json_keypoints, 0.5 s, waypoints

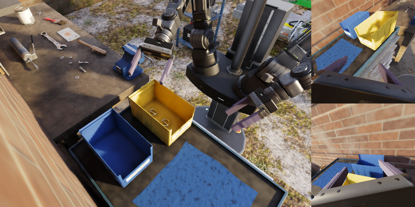R 569 -82 1205, 87 37 -33, 41 -91 6, 110. L 413 212 1073, 66 -39 -64, -73 -54 -42, 110. Camera 899 321 1677, -43 -47 -77, -72 70 -2
{"right": {"points": [464.8, -126.7, 1245.2, 542.5, -23.2, 1201.7, 595.5, -141.7, 1208.9]}, "left": {"points": [333.4, 258.9, 1149.7, 365.4, 176.7, 1045.6, 460.2, 246.5, 1100.8]}}

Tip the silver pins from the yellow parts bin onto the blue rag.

{"right": {"points": [410.3, -147.1, 1206.2, 501.0, -79.9, 1129.5, 501.4, -209.8, 1126.2]}, "left": {"points": [332.8, 258.3, 1150.0, 364.7, 176.1, 1045.9, 459.5, 245.8, 1101.1]}}
